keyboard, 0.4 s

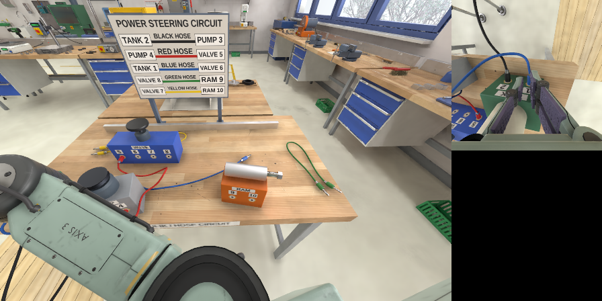R -643 390 178, 19 98 9, -98 20 -6, 12. Base. Head -16 44. Camera 500, 0 69 72, 100 0 0

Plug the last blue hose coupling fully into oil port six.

> d57 r9 s11 i4 j3 x12
